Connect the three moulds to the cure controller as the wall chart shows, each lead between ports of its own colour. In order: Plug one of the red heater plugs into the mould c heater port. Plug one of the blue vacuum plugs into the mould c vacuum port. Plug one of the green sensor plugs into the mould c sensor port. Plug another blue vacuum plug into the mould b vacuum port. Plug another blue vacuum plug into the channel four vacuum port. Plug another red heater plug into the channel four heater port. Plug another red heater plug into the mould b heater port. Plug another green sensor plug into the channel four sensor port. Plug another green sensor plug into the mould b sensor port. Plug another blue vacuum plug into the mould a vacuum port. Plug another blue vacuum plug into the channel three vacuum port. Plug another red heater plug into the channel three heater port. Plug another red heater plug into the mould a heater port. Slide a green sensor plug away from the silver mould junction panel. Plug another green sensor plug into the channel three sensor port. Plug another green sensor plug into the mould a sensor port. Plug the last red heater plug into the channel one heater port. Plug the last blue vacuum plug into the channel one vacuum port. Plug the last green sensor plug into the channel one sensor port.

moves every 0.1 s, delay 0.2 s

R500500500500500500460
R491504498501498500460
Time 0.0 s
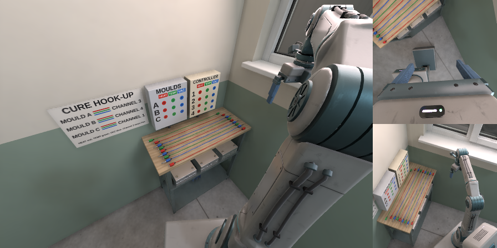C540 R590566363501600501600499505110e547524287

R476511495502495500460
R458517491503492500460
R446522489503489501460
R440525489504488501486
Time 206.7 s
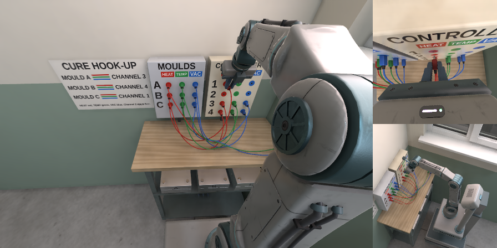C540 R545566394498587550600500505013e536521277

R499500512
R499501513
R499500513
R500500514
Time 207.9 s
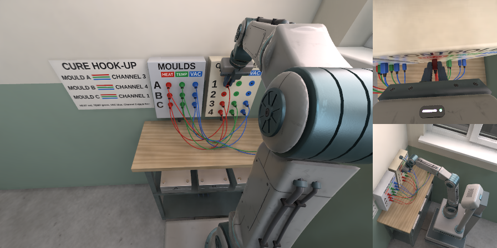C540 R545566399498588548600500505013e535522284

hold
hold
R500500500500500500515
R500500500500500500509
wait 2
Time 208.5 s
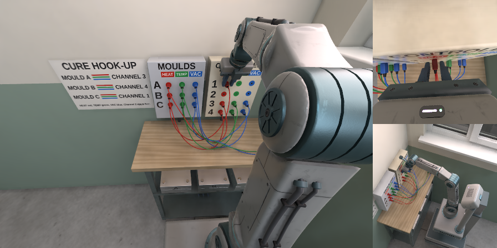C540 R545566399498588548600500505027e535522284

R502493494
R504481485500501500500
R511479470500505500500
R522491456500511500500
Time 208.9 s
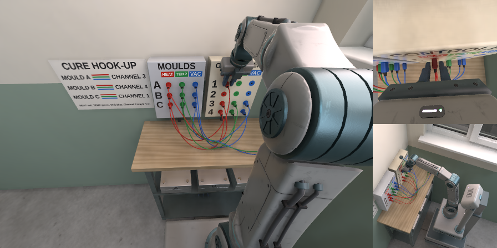C540 R545564398498588548600500505022e535522283

R532507447500515500500
R538516444500518500500
R541522450500522500500
R544525459500527499500
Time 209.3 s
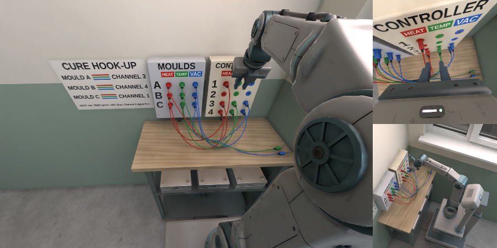C540 R557563377507587548599500486022e537521263

R546526469500530499500
R546526479500531499500
R545526485500532500500
R544526488499532500500
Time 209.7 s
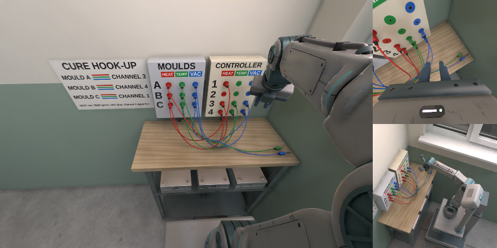C540 R575573363525587542586501448022e536522254

R543526488499532499500
R543527487500532499500
R539535488500531499500
R533548490500530499500
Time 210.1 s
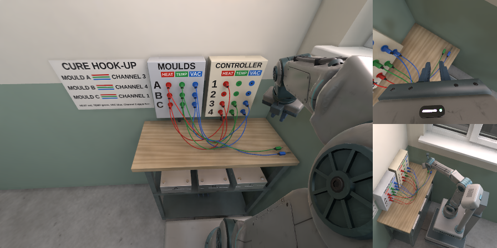C540 R590583359539587529559500419022e535521260

R522559494500525499500
R510562497500519499500
R503557498500513499500
R500547500500509499500
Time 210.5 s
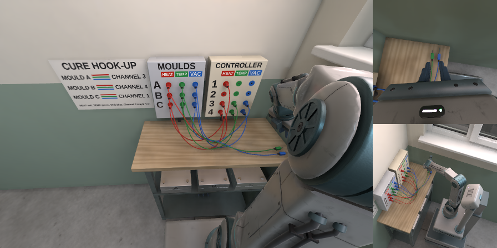C540 R602603355548587512525500403022e537521272

R499531500500505500500
R499514500
hold
hold
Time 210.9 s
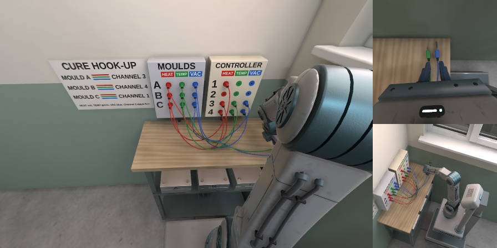C540 R602620355549587507514500401022e540523285

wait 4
R509503498500501500500
R517507497
R522509496500501500500
R520509497500501500500
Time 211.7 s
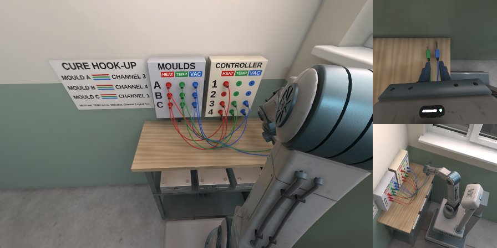C540 R603620355549587507513500401022e541523285

R513510497
R506513499
R502515500
R502516501
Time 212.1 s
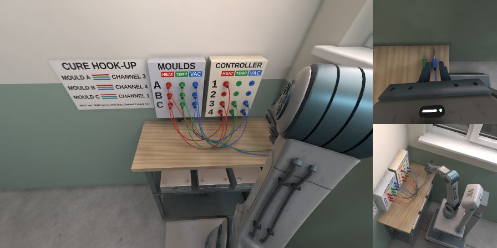C540 R611624354549587506512500401022e543524289

R503513500
R502510500
R501505500
hold
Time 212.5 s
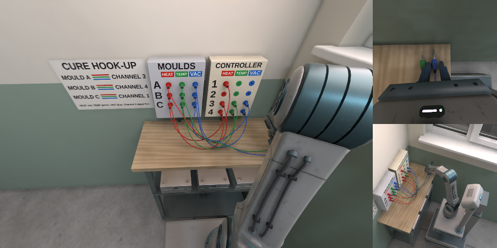C540 R612630354549587506512500401022e545525293

hold
hold
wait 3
R500500500500500500478
hold
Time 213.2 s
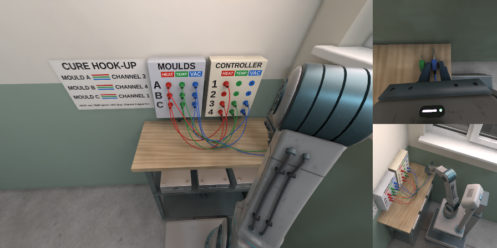C540 R612631354549587506512500401022e545525294

hold
hold
R498492500
R495477500500499501500
R488460500500494502500
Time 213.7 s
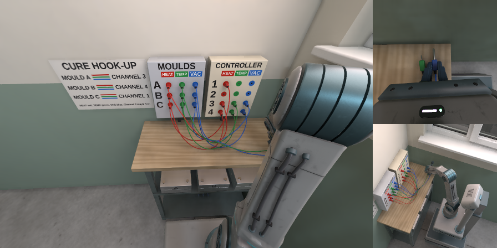C540 R612631354549587506512500401013e545525293

R481448499499488505500
R475442499498482508500
R471440499497478510500
R470439499496476511500
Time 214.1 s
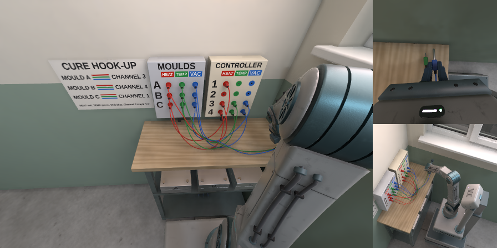C540 R606614354545589510523500403013e540522278

R469439499495476511500
R470439501495475509500
R470441505495473507500
R473448512497471504500
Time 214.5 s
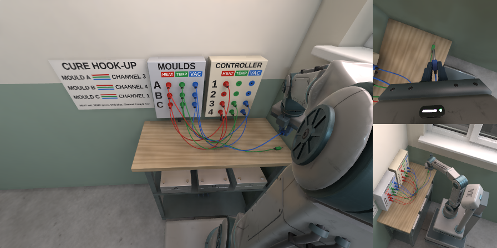C540 R594590353528595517553500415013e536521266

R478460522501470500500
R483471529505470497500
R486478533508471496500
R488482535510471496500
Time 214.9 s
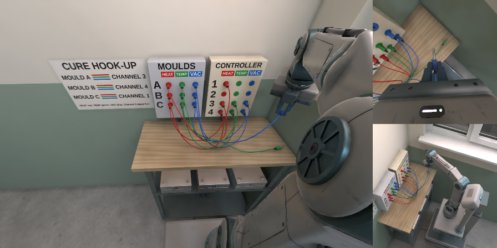C540 R585572357517596522579500439013e536521266

R489484536512471497500
R489488539511473498500
R488495544510475499500
R489506544507480500500
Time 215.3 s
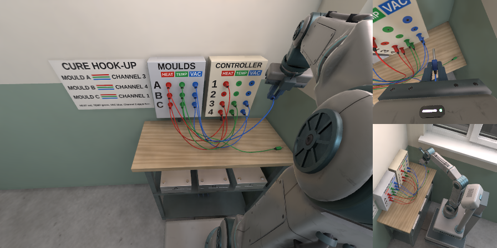C540 R580564371510591540597500475013e537521269

R493513537504487500500
R496513524
R498508511500498500500
R499502502
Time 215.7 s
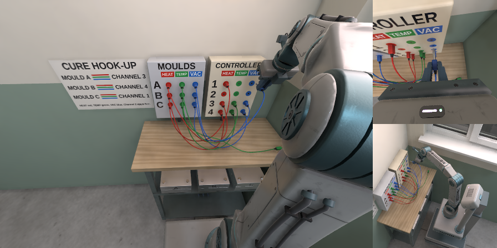C540 R576565388498587550600500503013e539522279

hold
hold
hold
hold
hold
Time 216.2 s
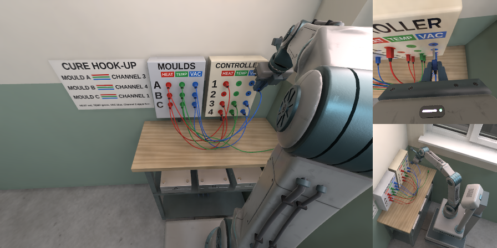C540 R575567390497587550600500505013e539522282

R500500504499501500500
R499500508498502500500
R499500513
R499500515
R500500517
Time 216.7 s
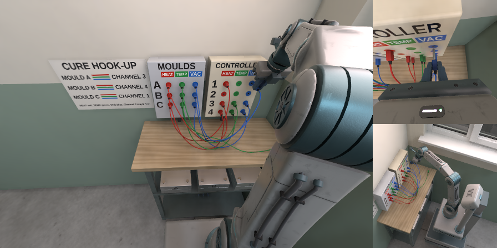C540 R575567392498588548600501504013e540522284

R499500518
R500500518
R500500518
R500500517
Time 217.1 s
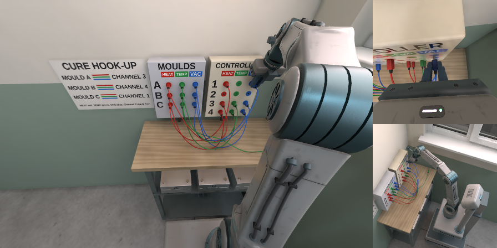C540 R575567399498588547600501504013e541524291

hold
R500500505502500499500
R500500500
R500500499
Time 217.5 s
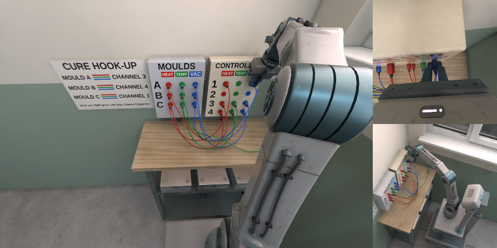C540 R575567401498588547600501504013e541525294

hold
hold
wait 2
R500500500500500500514
R500500500500500500511
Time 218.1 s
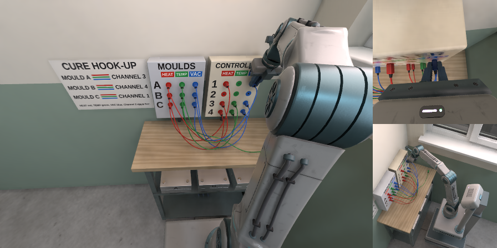C540 R575567401498588548600500504013e541524292

hold
hold
R501493494500501500500
R502481485500502500500
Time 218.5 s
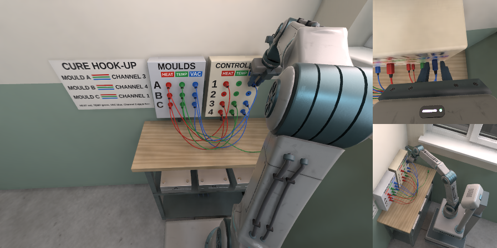C540 R575567401498588548600500504027e541524292

R507478472500508500500
R514489458500519500500
R518504450500527500500
R520512447501530500500
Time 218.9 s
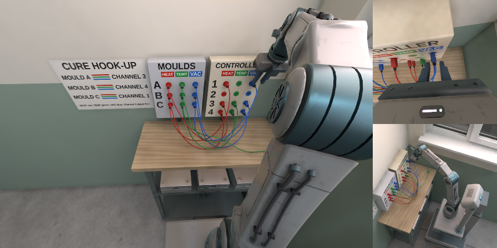C540 R577561390504588548600500491024e539522283

R523518453500531499500
R527523460500532499500
R530529470500532499500
R535534478500531500500
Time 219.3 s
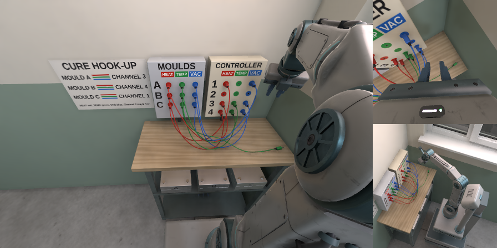C540 R587567371524587543587500450024e536521266

R537539484500531500500
R538543488499531500500
R534549490499530499500
R527557493500528499500
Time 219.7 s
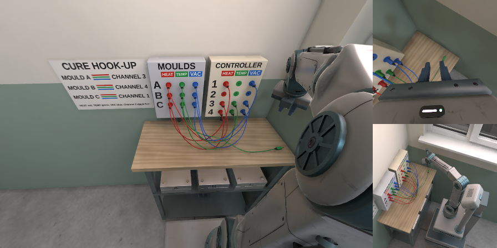C540 R599580364538587531562501421024e536521267

R517562495500524499500
R508563497500519499500
R502556499500514499500
R499545500500510500500
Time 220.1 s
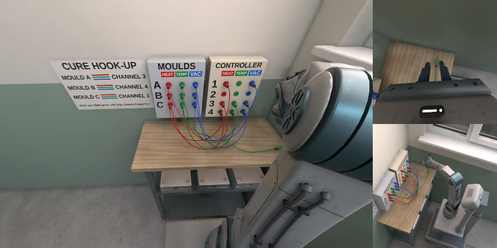C540 R609607362548587513527500404024e541522283

R499529500500506500500
R500514500
hold
hold
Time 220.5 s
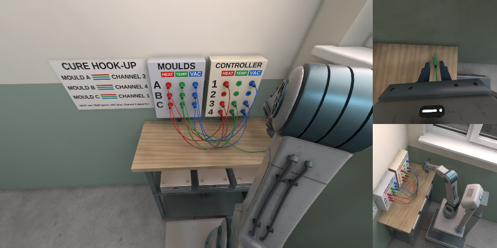C540 R609620362549587508517500402024e543524291

hold
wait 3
R504512500
R508523500500499500500
R508526501
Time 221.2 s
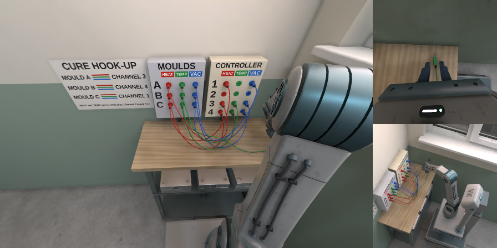C540 R609620362549587509517500402024e543524291

R505519501
R503513501
R502510500
R501505500
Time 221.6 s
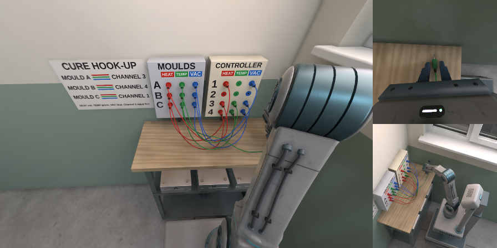C540 R612629362549587509518500402024e545526298

R500502500
hold
hold
hold
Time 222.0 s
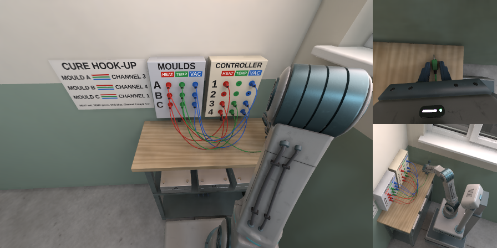C540 R612631362549587509518500402024e545527299

hold
hold
R500500500500500500476
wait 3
R498491500500499500500
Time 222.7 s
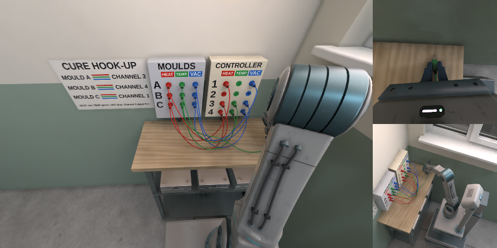C540 R612632362549587509518500402013e545527299

R494475500500498501500
R488458499500492503500
R480447499499483506500
R474441499497476508500
R471439499496472509500
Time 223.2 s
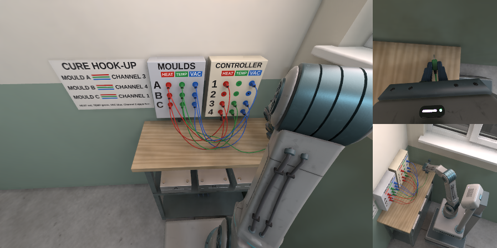C540 R609620362546588512526500403013e542523287

R470440499494470510500
R470440499494470510500
R469440502494469508500
R467442505495469505500
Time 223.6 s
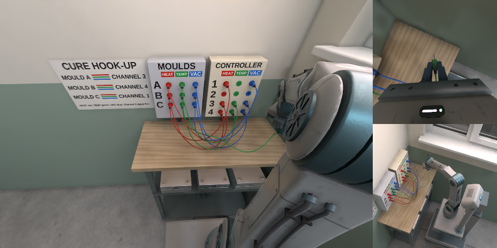C540 R599599361531593521556500417013e539521275

R464448513498469502500
R462457523503469499500
R460466532508470497500
R459472537512472496500
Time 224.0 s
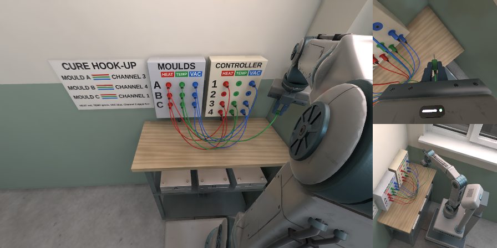C540 R586575363515596525586500448013e537521271

R460480542514474497500
R463491546513476499500
R471503545509481500500
R480512538505489500500
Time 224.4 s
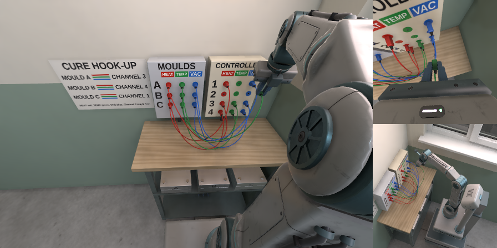C540 R569563377506590542599500486013e536521271

R489513525502495500500
R496508512
hold
R500500500
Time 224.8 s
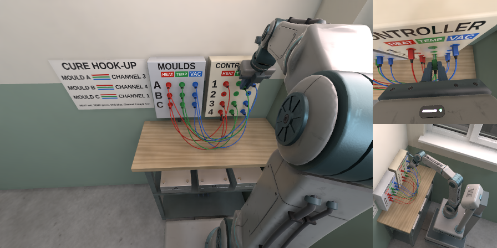C540 R560567393498587550600500505013e537522279

R500500500
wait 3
R500500504499500500500
R499501509
R499501513499501500500
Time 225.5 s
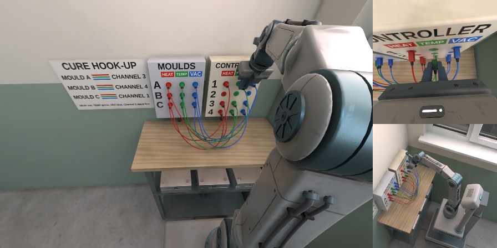C540 R560567393498587550600500505013e537522280

R499500514
R499499515
R499500516
R500500514
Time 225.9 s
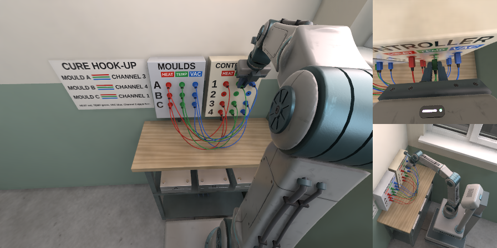C540 R560567398498587549600500504013e538522285

R500500511
R500500504
R500500499
R500500498
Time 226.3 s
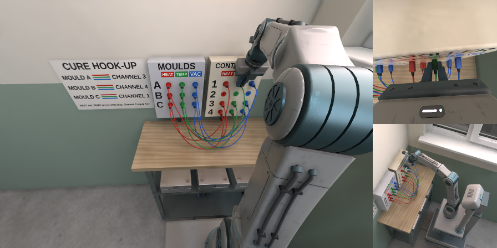C540 R559567401498588547600500504013e539523289

hold
R500500499
hold
hold
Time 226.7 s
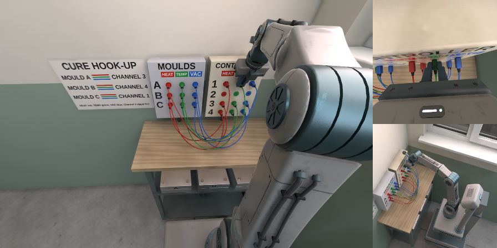C540 R560567400498587549600500504013e538523286

R500500499500499500537
hold
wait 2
R500493496
R501482489
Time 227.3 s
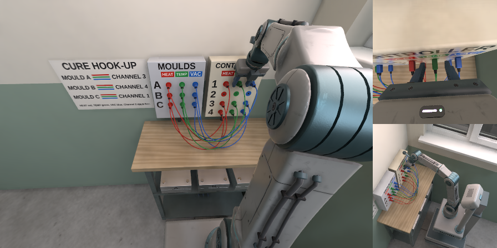C540 R560567400498587549600500505050e538523286

R501472477
R502469464
R503470453
R503472446
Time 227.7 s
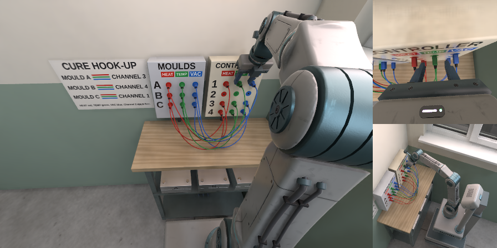C540 R560561395498587549600500505050e538522282

R503476446
R503478448499500500500
R503481455
R502484464
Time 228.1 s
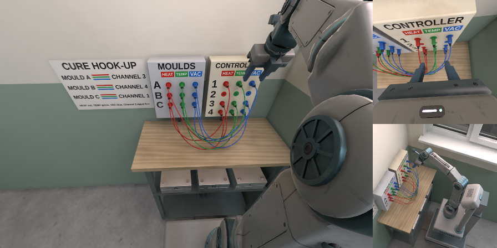C540 R561549375498587550600500504050e535521265

R501490477
R500496490
R500500498
hold
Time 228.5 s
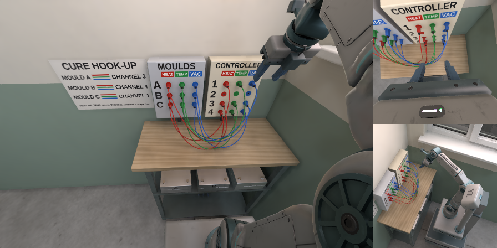C540 R562543359498587549600500504050e533522254

hold
hold
hold
hold
